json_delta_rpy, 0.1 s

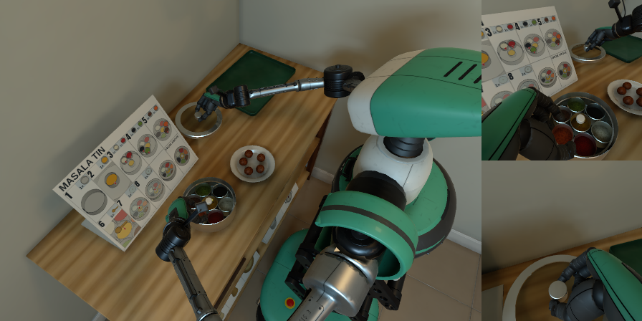R 684 -140 96, 39 50 -77, 79 -61 1, 13, tips 14 26 124, 16 65 125, 6 44 66, -10 40 58, -21 40 53. L 432 220 147, -21 -53 -82, -93 38 0, 21, tips 15 -22 124, 15 -72 125, 7 -44 74, -10 -41 66, -21 -39 59. Base. Camera 111 535 999, 29 -51 -81, -87 -50 0

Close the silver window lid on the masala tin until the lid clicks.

{"right": {"position": {"x": -19.3, "y": 6.0, "z": 11.3}, "grip": 0.00}, "left": {"position": {"x": -7.3, "y": 20.5, "z": 1.7}, "rotation": {"roll": -0.6, "pitch": 0.2, "yaw": 0.2}}}
